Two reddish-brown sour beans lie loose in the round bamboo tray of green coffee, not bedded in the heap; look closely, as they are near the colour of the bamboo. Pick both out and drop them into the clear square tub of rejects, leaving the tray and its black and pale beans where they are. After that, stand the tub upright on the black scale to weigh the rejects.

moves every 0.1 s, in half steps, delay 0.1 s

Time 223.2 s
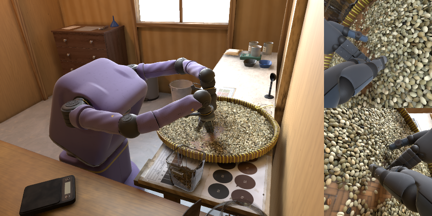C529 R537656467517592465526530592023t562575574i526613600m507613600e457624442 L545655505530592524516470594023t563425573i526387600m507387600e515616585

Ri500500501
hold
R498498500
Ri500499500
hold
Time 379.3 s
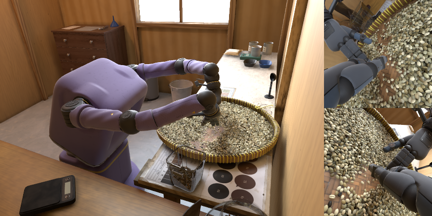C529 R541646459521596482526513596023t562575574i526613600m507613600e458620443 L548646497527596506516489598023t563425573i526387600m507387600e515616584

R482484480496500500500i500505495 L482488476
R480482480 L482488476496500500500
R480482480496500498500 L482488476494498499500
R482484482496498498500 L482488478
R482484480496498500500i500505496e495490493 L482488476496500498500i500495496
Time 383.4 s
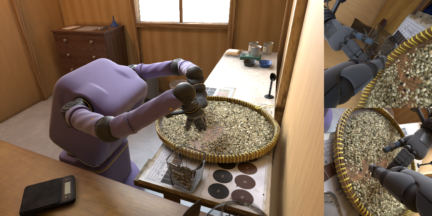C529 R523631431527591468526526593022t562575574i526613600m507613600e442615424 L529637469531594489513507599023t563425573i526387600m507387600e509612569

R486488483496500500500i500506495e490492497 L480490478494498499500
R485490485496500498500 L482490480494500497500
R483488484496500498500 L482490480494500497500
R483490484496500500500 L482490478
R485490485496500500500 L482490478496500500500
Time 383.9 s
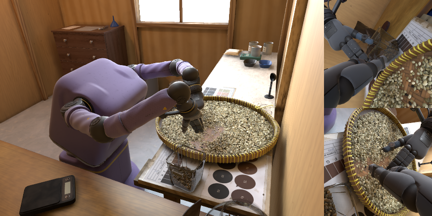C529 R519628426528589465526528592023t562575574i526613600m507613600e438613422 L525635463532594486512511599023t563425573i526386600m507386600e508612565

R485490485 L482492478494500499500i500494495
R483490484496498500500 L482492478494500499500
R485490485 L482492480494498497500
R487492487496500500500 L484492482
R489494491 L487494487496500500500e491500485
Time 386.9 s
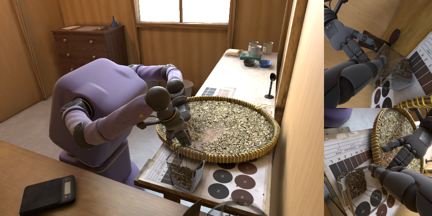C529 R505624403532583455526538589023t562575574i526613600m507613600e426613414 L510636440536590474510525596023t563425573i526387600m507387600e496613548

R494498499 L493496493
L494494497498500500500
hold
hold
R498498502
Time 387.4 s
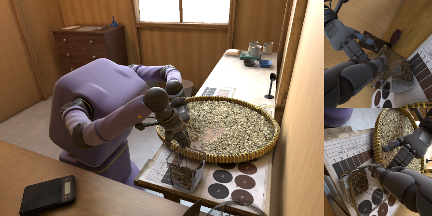C529 R505624401532583455526538589022t562575574i526613600m507613600e425613414 L510636438536589473509525596023t563425573i526387600m507387600e495613547

R498496500 L496496502
R498496498e506494505
R496496496e502496504 L498498502
R497494492e503496506 Li500494495
R497496492 Li500495496
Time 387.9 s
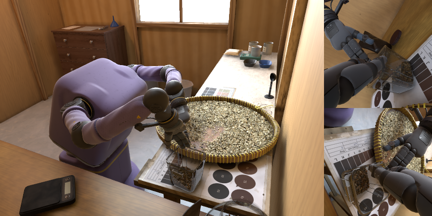C529 R504624400532583455525538589025t562575574i526615599m507615599e425612414 L509636438536589473509526596025t563425573i526384598m507384598e495613547

R496496496i500501499 Li500499499
Ri500498501 Li500502501
Ri500497502 L500498504i500503502
hold
hold
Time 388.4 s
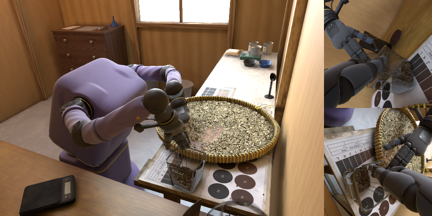C529 R504624399532583455526538589024t562575574i526614599m507614599e425612414 L509636438536589473509526596024t563425573i526386599m507386599e495613546

hold
R500496504
L499496506
R500496504
R500496504
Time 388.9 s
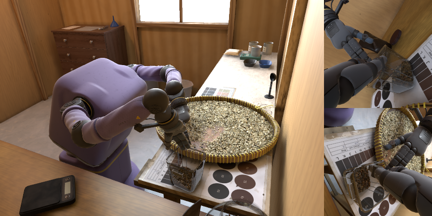C529 R504624399532583455526538589023t562575574i526613600m507613600e425612414 L510636438536589473509526596023t563425573i526386600m507386600e495613547

hold
hold
hold
hold
hold
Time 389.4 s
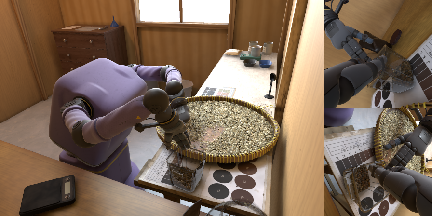C529 R504624399532583455526539589023t562575574i526613600m507613600e426612414 L510636438536589473509526596023t563425573i526386600m507386600e495613547

hold
hold
hold
hold
hold
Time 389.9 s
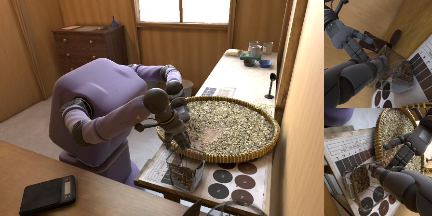C529 R504624399532583455526539589023t562575574i526613600m507613600e426612414 L510636438536589473509526596023t563425573i526386600m507386600e495613547

R499496510 L501496512502502500500
R500496518502502500500 L506492521506504501500
R503498530504506502500 L515488532510506501500
R506500541508510503500 L520486542514510501500
R509500553510512505500 L529482557518514502500e514486517
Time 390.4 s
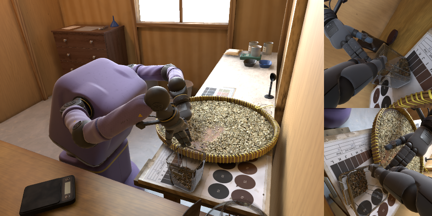C529 R505624403530584455528537589023t562575574i526613600m507613600e426612414 L512635443534591477513520597023t563425573i526386600m507386600e497613549

R510500563512514505500 L534480565522516502500e512478521
R512506569512516505500 L536480570524516500500e508482517
R510514569512516505500 L534488567526516500500
R508520565512514505500 L532496565526514500500
R510530561514512503500 L530506561524514500500
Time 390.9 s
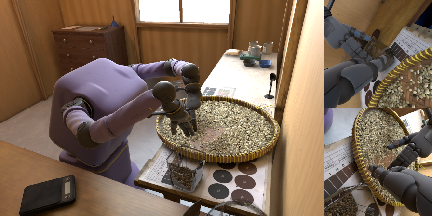C529 R508627420520590461539529587023t562575574i526613600m507613600e429614415 L522632461531595492528499596023t563425573i526386600m507386600e500608555

R509540557512512503500 L531516557522512498500
R507548551510512503500e506524499 L527526553520512498500
R504556543508508503500e502526496 L520540546518510498500
R503558536506506503500 L516548540514508497500
R504552526506506501500 L511546529510506499500
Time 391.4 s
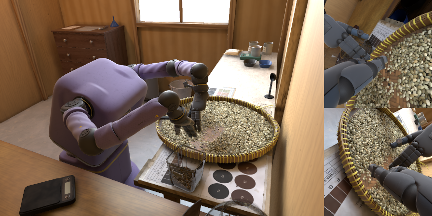C529 R510641434513594468547522585023t562575574i526613600m507613600e429620414 L529640475533594507538480590023t563425573i526386600m507386600e503610559

R502540518 L506536521508504499500
R499528512502502500500 L503526514
R499516510 L501514510502500500500
R499506506 L499506506502500500500
L500500504
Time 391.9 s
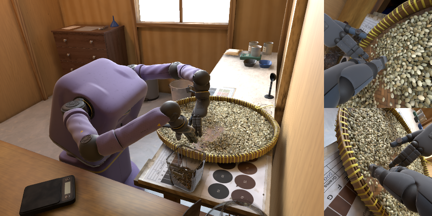C529 R511650438512595470549520585023t562575574i526613600m507613600e429626413 L531648479533594511540475588023t563425573i526386600m507386600e506614562

hold
R498496502
hold
hold
hold
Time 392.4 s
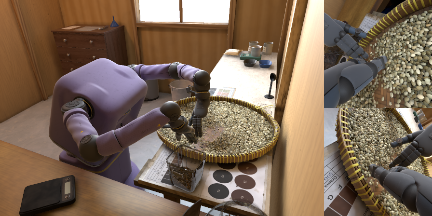C529 R511650438512595470549520585023t562575574i526613600m507613600e429626413 L532648479534593512540475588023t563425573i526386600m507386600e506615561

hold
hold
hold
hold
hold
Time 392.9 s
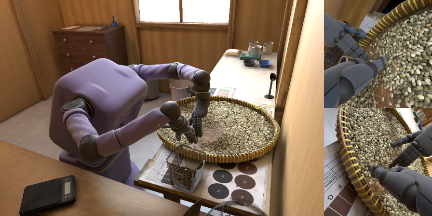C529 R511650438512595470549520585023t562575574i526613600m507613600e429626413 L532648479534593512540475588023t563425573i526386600m507386600e506615561

hold
hold
hold
hold
hold
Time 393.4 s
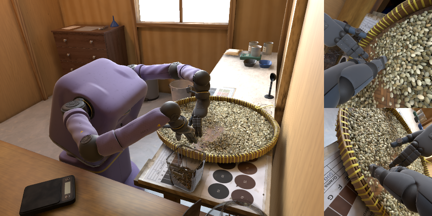C529 R511650438512595470549520585023t562575574i526613600m507613600e429626413 L532648479534593512540475588023t563425573i526386600m507386600e506615561

hold
hold
hold
R501498508498500498500 L497498506498500496500
R505498514494500497500 L497500506499500494500
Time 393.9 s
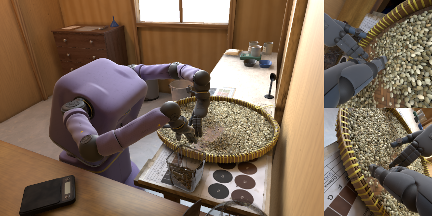C529 R511650438512595470549520585023t562575574i526613600m507613600e429626413 L532648479534593511540475588023t563425573i526386600m507386600e506615561

R504500522492500499500 L499504506502500496500
R504502526492500503500 L500506504504500496500
R503506528489500505500 L500508502504502496500
R505506529489500505500 L502508500506500497500
R504506522492500503500 L500508500506500497500
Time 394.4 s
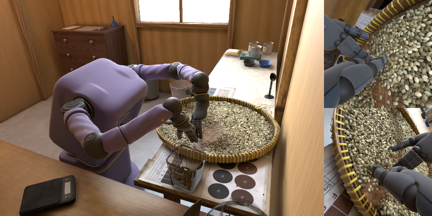C529 R513652444511592463549528583023t562575574i526613600m507613600e432625415 L532650479538591514540470587023t563425573i526386600m507386600e506615562

R502506516492500503500 L498508500504500496500
R501506512 L498508502
R499506506498500502500 L498508504
R498504502 L498506504
R498502502
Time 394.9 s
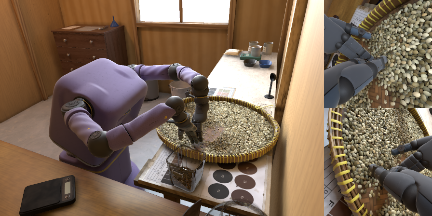C529 R513654447508590458548533581023t562575574i526613600m507613600e435625417 L532653479539590517539467586023t563425573i526386600m507386600e506616560

L498498502
hold
L498498504
hold
hold
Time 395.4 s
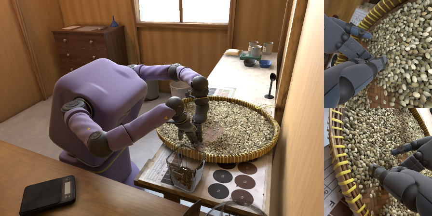C529 R513655447508590458548533581023t562575574i526613600m507613600e435626417 L532654479539590517539467586023t563425573i526386600m507386600e506616560

hold
hold
hold
hold
hold
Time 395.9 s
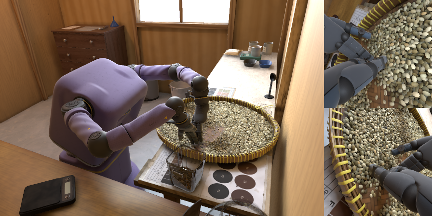C529 R513655447508590458548533581023t562575574i526613600m507613600e435626417 L532654479539590517539467586023t563425573i526386600m507386600e506616560

hold
R500498502 L498498502
R500500502 L498502502
R498502504
R498502504 L498502504
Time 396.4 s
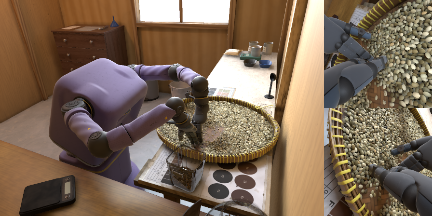C529 R513655447508590458548533581023t562575574i526613600m507613600e435626417 L532654478539590517539467586023t563425573i526386600m507386600e506616560

R498502502
L500500504502500500500
hold
hold
hold
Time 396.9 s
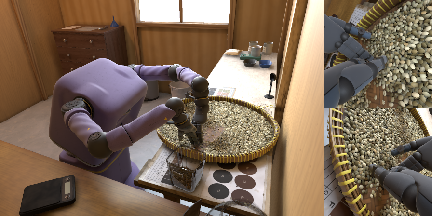C529 R513655447509591459548532581023t562575574i526613600m507613600e435626417 L532654479539590517539467586023t563425573i526386599m507386599e506617559

hold
Li500501501
hold
hold
hold
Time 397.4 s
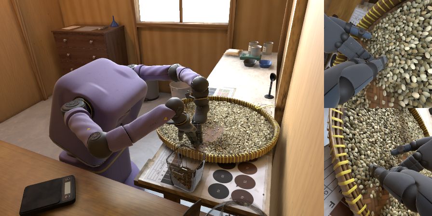C529 R513655447509591459548532581023t562575574i526613600m507613600e435626417 L532654479539590517539467586023t563425573i526386600m507386600e506617560

hold
hold
hold
hold
hold
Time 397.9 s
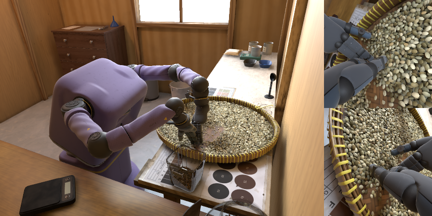C529 R513655447509591459548532581023t562575574i526613600m507613600e435626417 L532654479539590517539467586023t563425573i526386600m507386600e506617560

Li500502501
hold
hold
R498498502 L498498504
R498494500500500498500e500496500 L498496504
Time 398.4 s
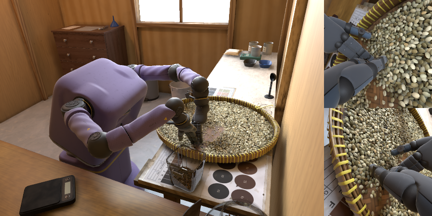C529 R513655447509591459548532581023t562575574i526614600m507614600e435626417 L532654479539590517539467586023t563425573i526386600m507386600e506617560

R498496498504500498500e496498498
R497498494504500498500 L498496502
R495500491504500496500 L496496502
R493500491506500497500 L494496501
R493500491506500497500 L494496501
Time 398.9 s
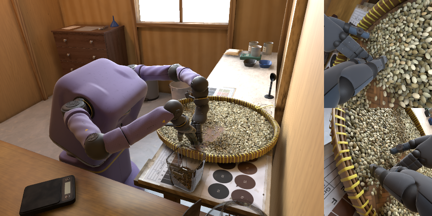C529 R513656445511592463549528583023t562575574i526613600m507613600e433626416 L532654478539590517539467586022t563425573i526387600m507387600e505616559

R493500491504500496500 L494498499
R493500493 L494498499i500499500
R496498496 L496498500
R500498496
R500498496500500500500 L496498502
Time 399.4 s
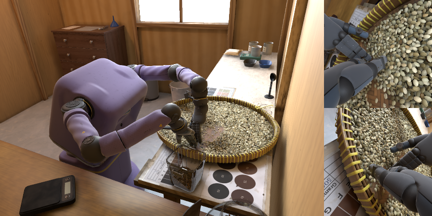C529 R512656442513593465550525583023t562575574i526613600m507613600e430628414 L531654478539590518539466586023t563425573i526387600m507387600e505616559

R502496498
R504496498
R506496501
R506498501
hold
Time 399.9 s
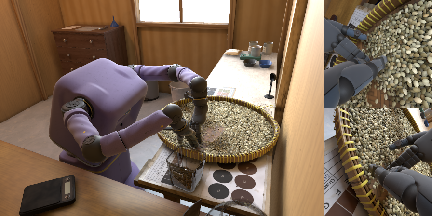C529 R513656441512593465550524583023t562575574i526613600m507613600e430628414 L531654478539590517539466586023t563425573i526386600m507386600e505616559

Li500501499
R498496502
hold
hold
hold
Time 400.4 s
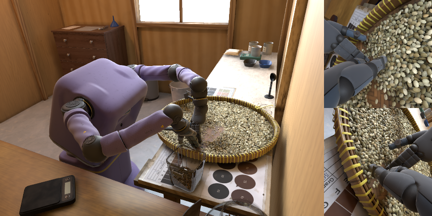C529 R513656441512593465549524583023t562575574i526613600m507613600e431628414 L531654478539590517539466586022t563425573i526387600m507387600e505616559

Li500499500
hold
hold
hold
hold
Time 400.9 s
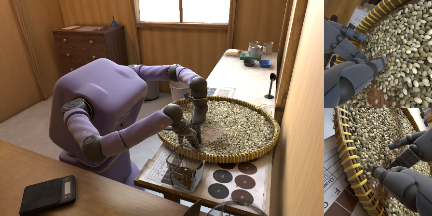C529 R513656441512593465549524583023t562575574i526613600m507613600e431628414 L531654478539590518539466586023t563425573i526386600m507386600e505616559

hold
hold
hold
R500498504
hold
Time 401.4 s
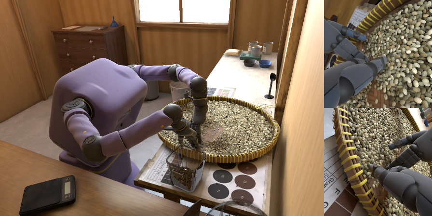C529 R513656441512593465549524583023t562575574i526613600m507613600e431628414 L531654478539590518539466586023t563425573i526386600m507386600e505616559

R499498506
R499498506
R499496506 L500498502
R501496506
R501496506
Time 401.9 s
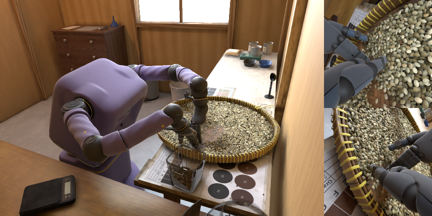C529 R514656442512593465549524583023t562575574i526613600m507613600e431628415 L531654477539590517539466586023t563425573i526386600m507386600e505616558

R501498506 Li500501500
hold
hold
R498496502
hold
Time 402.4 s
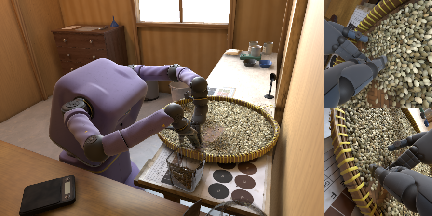C529 R514657443512593465549524583023t562575574i526613600m507613600e432628415 L531654477539590517539466586023t563425573i526387600m507387600e505617558

hold
hold
hold
hold
hold
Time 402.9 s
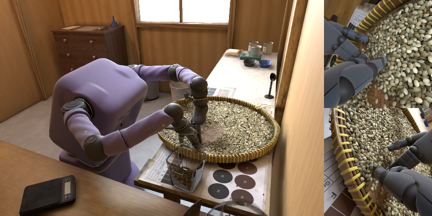C529 R514657443512593465549524583023t562575574i526613600m507613600e432628415 L531654477539590517539466586023t563425573i526387600m507387600e505617558

hold
hold
hold
Li500499500
hold
